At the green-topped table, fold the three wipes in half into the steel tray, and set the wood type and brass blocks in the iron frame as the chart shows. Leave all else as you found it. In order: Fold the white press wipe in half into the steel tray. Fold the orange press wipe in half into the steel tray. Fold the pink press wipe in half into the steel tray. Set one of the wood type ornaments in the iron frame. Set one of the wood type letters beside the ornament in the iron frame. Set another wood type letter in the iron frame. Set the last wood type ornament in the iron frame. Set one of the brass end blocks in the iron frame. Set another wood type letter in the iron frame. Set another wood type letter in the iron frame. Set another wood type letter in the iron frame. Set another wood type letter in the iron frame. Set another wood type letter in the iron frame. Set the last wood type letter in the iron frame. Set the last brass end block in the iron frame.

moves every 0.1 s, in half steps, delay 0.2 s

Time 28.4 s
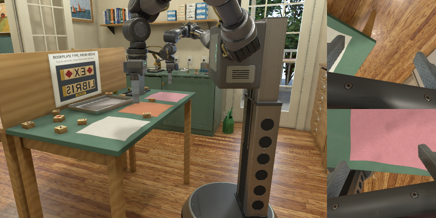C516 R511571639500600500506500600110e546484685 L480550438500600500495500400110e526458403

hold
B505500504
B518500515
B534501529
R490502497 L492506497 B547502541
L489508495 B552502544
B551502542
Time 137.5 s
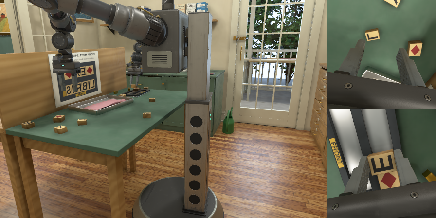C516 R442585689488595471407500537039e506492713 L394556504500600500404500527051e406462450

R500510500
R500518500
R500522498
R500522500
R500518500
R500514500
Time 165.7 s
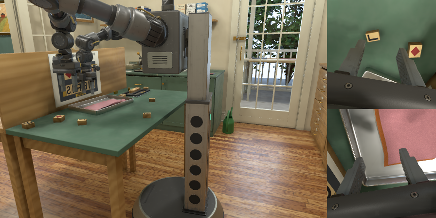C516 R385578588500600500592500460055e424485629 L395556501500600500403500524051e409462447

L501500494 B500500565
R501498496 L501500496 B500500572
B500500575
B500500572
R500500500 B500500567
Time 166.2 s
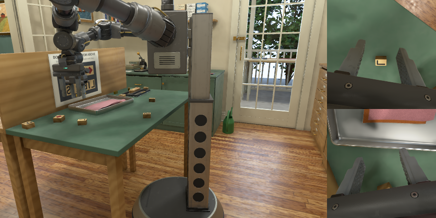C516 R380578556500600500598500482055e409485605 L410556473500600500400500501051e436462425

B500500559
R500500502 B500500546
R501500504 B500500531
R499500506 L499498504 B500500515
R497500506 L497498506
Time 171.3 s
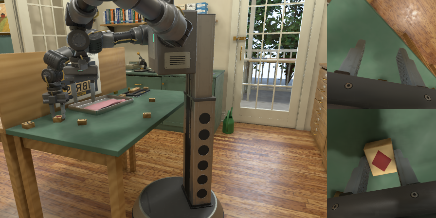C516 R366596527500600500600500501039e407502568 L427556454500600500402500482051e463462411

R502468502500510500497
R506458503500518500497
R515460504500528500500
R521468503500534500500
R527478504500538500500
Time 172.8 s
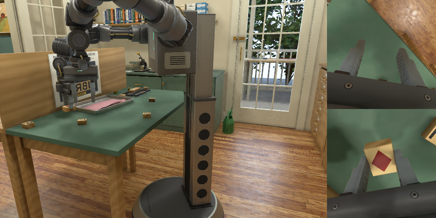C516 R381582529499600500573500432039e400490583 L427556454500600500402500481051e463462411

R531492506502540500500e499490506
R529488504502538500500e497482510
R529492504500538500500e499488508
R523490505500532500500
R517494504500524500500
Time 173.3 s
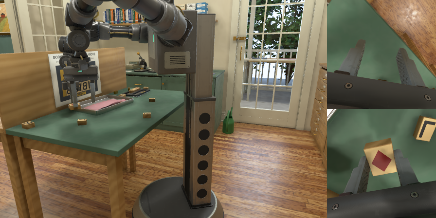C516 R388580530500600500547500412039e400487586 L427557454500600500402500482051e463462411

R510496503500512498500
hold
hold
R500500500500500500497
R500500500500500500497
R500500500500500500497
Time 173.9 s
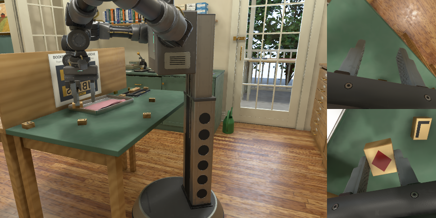C516 R391579531500600500537500407039e399487587 L427556454500600500402500482051e463462411

R500500500500500500497
R500500500500500500497
R500500500500500500497
R500500500500500500497
R500500502500500500497
hold
R500500500500500500497 B500500496
R500500500500500500497 B500500485
B500500469
L499500504 B500500453
R499500506 L497498506 B500500440
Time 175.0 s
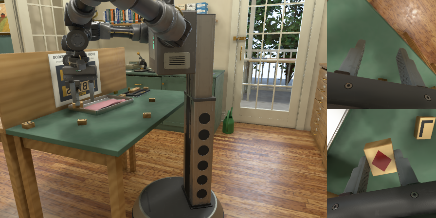C516 R390579536500600500533500406039e401487591 L424556457500600500401500485051e457462413

B500500430
R501498504 B500500426
L500500502 B500500426
B500500430
B500500438
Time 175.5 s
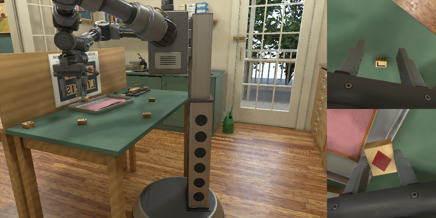C516 R390579568500600500509500400039e414487619 L403556484500600500400500510051e426462433

B500500450
L501500496 B500500464
R501500496 B500500481
hold
R499500494 L501500496
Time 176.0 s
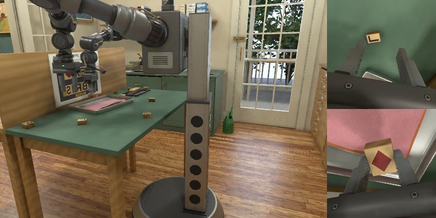C516 R394579588500600499494499400039e425487634 L394556503500600500403500525051e409462448

hold
hold
hold
R506500513500508500497e503488510
R511500525500516500497e505484526
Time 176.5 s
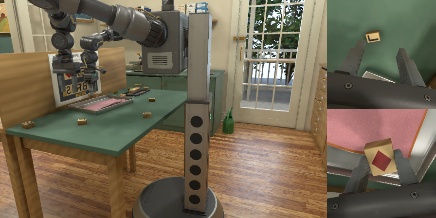C516 R394579588500600500493500400039e426487635 L394556503500600500403500525051e408462449

R518498544500528500500e510486545
R524498555500534500500
R529502565500540500500
R529500565500540500500
R529500565500540500500
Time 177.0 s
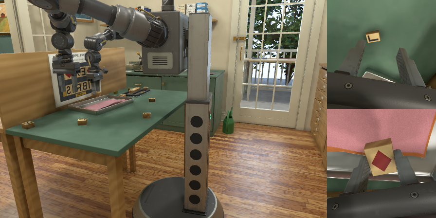C516 R398579598500600500471500404039e428485645 L394556503500600500403500525051e408462449

R527498563500540500500
R527498563500540498500
R527500563500540498500e526498555
R527500563500540500500e527484551
R527500563502540500500e529478551
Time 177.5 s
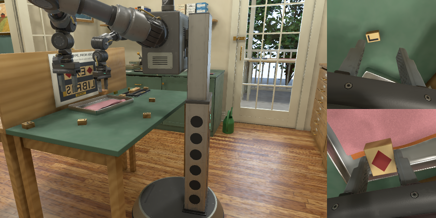C516 R405579614500600499440500420039e434486661 L394556503500600500403500525051e408462449

R529498563500540500500e533490554
R531500563500540500500e536498556
R529500565500540500500
R531502564500540500500
R533502564500540498500
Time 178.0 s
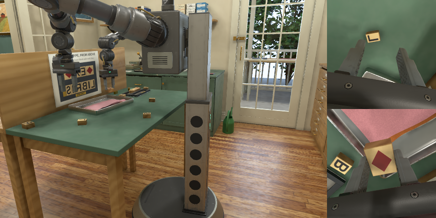C516 R412579629500600500417500444039e442484675 L394556503500600500403500525051e408462449

R535504566502540500500
R537506566502540500500
R539506567502540500500
R539504565500540500500
R537504566500540500500e555502547
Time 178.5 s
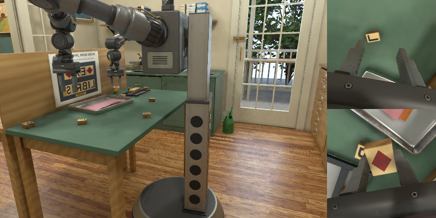C516 R420580645500600500403500475039e454486688 L394556503500600500403500525051e408462449

R537506566500540500500e556500545
R535506566500540500500
R537504566500540500500
R537506564500540500500
R534510560500538500500
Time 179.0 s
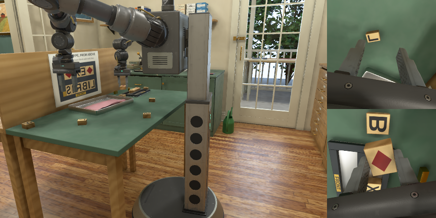C516 R428581659500600500400500506039e465486697 L394556503500600500403500525051e408462449

R528514555502536500500
R520516542502528498500
R511514525500520498500
R506510511500510500500
hold
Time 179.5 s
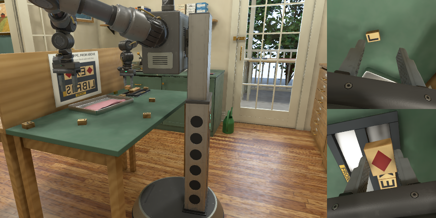C516 R435585672501600500406501535039e478490705 L394556503500600500403500525051e408462449

R500500500
R500498500500500500497
R500498500500500500497
R500498500500500500497
R500500498500500500497
R500500500500500500497
hold
R500500500500500500497
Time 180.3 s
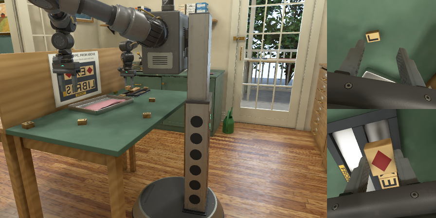C516 R435585673500600501407500537039e479490705 L394556503500600500403500525051e408462449

R500500500500500500497
hold
R500504500
R500510498500500500497
R500518498
R500522498
R500520500
R500516500
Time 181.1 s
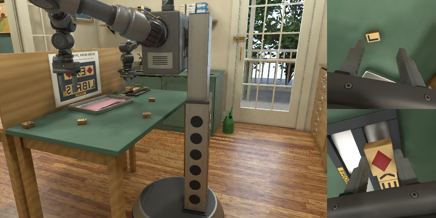C516 R435588673500600501407500537039e478492705 L394556503500600500403500525051e408462449

R500514500
R502514500
R502514500e497502496
R500512500
R500510500
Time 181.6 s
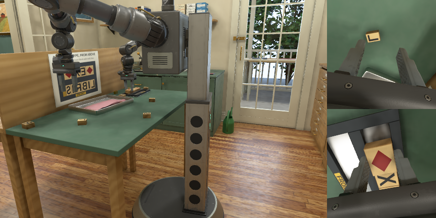C516 R435592673500600501407500537039e477494705 L394556503500600500403500525051e408462449

R502508502
R501502504
hold
R500502502
R502502502500500500497
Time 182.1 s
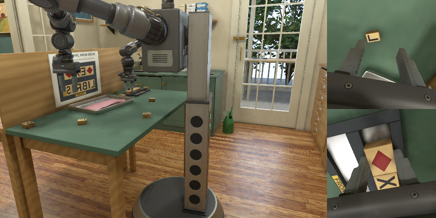C516 R435594673500600501407500537039e477494705 L394556503500600500403500525051e407461449

R502502500500500500497
R500502500500500500497
hold
hold
hold
hold
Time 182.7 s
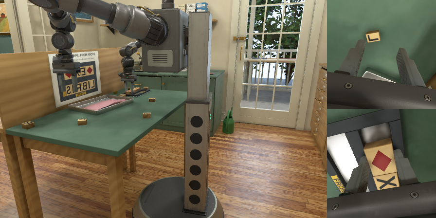C516 R435594673500600500407500537039e477494705 L394556503500600500403500525051e407461449

hold
R500500500500500500510
hold
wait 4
R502490500
R500480500
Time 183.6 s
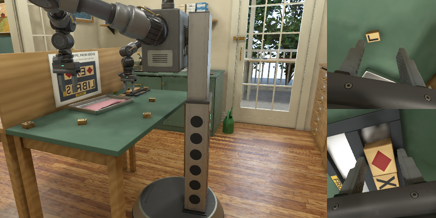C516 R435594673500600500407500537049e477494705 L394556503500600500403500525051e407461449

R496466501500504500500
R492460503498512500500
R486466504496522503500
R479478507496532503500
R475490509496538503500
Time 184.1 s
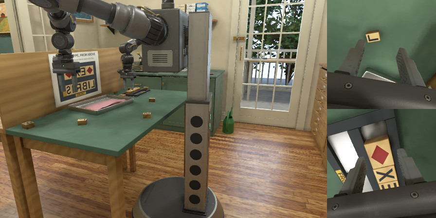C516 R434587674500600499410500543049e479491705 L394556503500600500403500525051e407461449

R473496510496540503503
R473500510496540503500
R473500508496540503500
R473500510496538503500e494500497
R473502510497538504500e496500499
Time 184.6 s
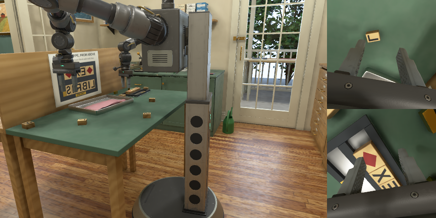C516 R428586676497600497429500570052e478492705 L394556503500600500403500525051e407461449

R473502510497540504500e496500499
R473502510497540504500
R473500510499540504500
R473502510499538504500
R473502510499538506500
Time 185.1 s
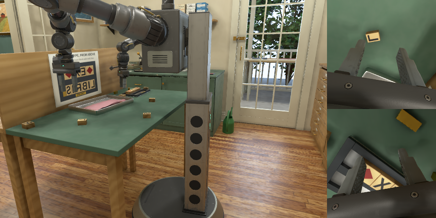C516 R421586678493600496455501589052e477492704 L394556503500600500403500525051e407462449

R473502510499540506503
R473500512499540506500
R473500512499540504500
R473500510501538504500
R473502510501538504500
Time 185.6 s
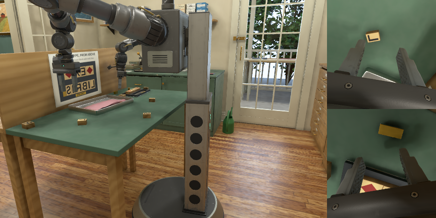C516 R415587681487599498487500599055e475494704 L394556503500600500403500525051e407462449

R473502512501538506500
R475502511501538506500
R479500509501532504500
R485500506501524504500e487498494
R490500503500514502500
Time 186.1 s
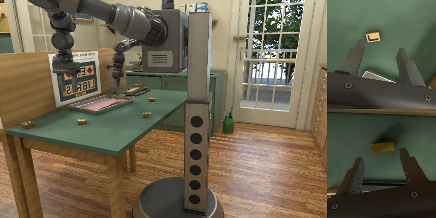C516 R408587684484599503518500598055e472496702 L394556503500600500403500525051e407462449

hold
hold
hold
hold
R500506500
R498512502
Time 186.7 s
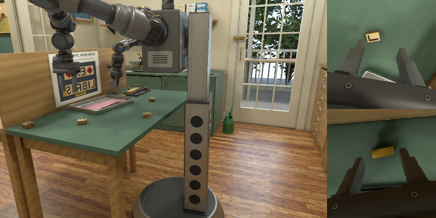C516 R407587684483599504524500597055e471496701 L394556503500600500403500525051e407462449

R498520502
R496526503
R496530503
R494528503
R496522501
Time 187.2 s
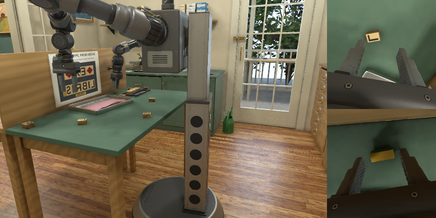C516 R407591684483599504524500597055e471498701 L394556503500600500403500525051e407462449

R498516500
R498508500
hold
hold
hold
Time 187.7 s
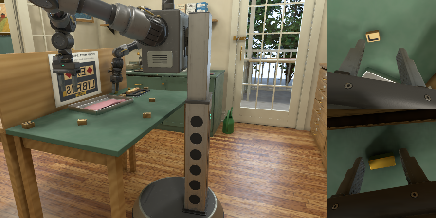C516 R406596685483599504524500597055e469501700 L394556503500600500403500525051e407462449

R502500500500500500495
hold
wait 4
R500500500500500500495
hold
R500500500500500500495
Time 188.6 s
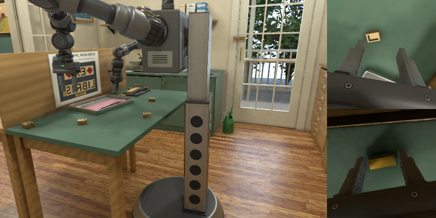C516 R406596685483599504524500597046e470501700 L394556503500600500403500525051e407462449

hold
R500500500500500500495
hold
hold
hold
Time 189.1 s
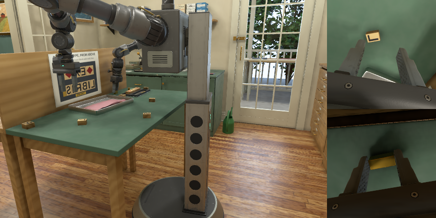C516 R406596685483599504524500597039e470501700 L394556503500600500403500525051e407462449

R500500500500500500495
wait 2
R502492500
R504484499
R506472499
R508466497500498500500
R513462490500488500500
R520466483500476500500
R524474481500466500500
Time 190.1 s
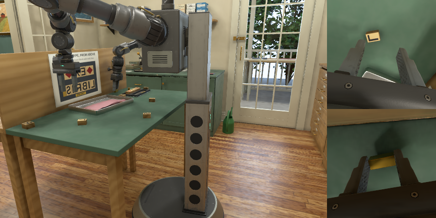C516 R407591684483598504523500597039e472498701 L394556503500600500403500525051e407462449

R526484480500462500500e520484511
R525494478500458500500e513488508
R523496479500458500500
R523498477500458500500
R523496479500458498500
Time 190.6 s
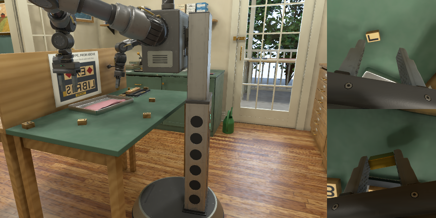C516 R413586680482598499494500600039e476494704 L394556503500600500403500525051e407461449

R523496479500460498500
R523496479498460500500
R523498477498458500500
R523496479500458500500
R524496481500458500500
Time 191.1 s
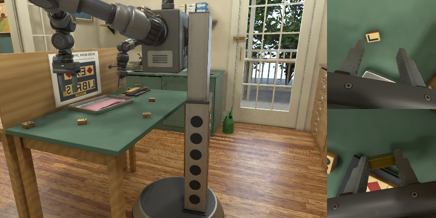C516 R418586675484599493463500593039e479494705 L394556503500600500403500525051e407461449

R524496481500460500500
R523496479500460500500e503488504
R525496478500458500500
R525496478500458500500
R525498478500458498500
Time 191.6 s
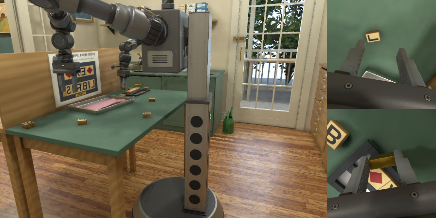C516 R423585670487598488434500575039e481493706 L394556503500600500403500525051e407461449

R526502480500458498500
R526504482500460500500
R522508487500466500500
R517508492500474500500
R510506497
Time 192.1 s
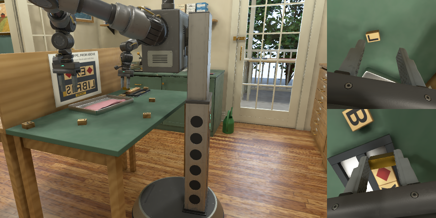C516 R430585665493599484410500544039e482492707 L394556503500600500403500525051e407461449

hold
R502500500500500500500
hold
hold
hold
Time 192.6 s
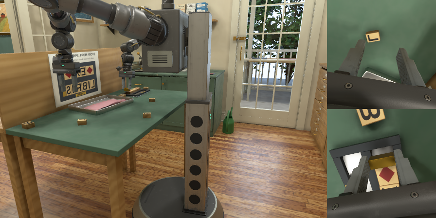C516 R432586664494599484407501537039e482493707 L394556503500600500403500525051e407461449

R500504500
R498510500
R498516500
R500516500
R500516500
R500514498
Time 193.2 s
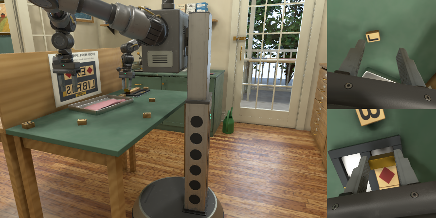C516 R432589664494599484407501537039e481494706 L394556503500600500403500525051e407461449

R500514498
R500512500
R500512502
R500510502
R502506502
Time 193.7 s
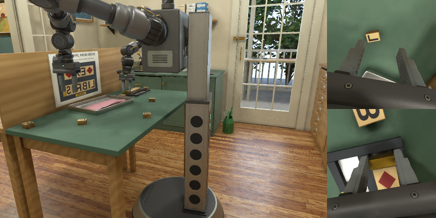C516 R432592664494599484407501537039e481496706 L394556503500600500403500525051e407461449

R502502502
R502502502
R500502502
R501502504
hold
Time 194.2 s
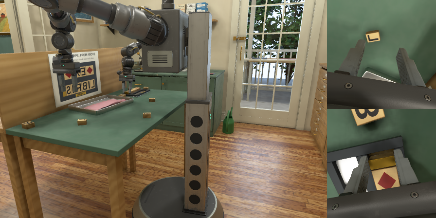C516 R432594664494599484407501537039e481497706 L394556503500600500403500525051e407461449

R502500502
R502502500
hold
hold
R500500500500498500510
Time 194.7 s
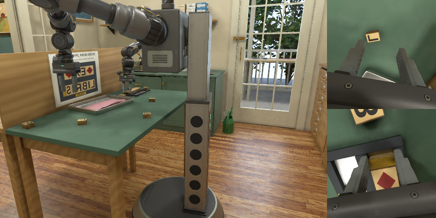C516 R432594665494598484407500537039e481497706 L394556503500600500403500525051e407461449

hold
R500498500500500500500
R500498500
hold
hold
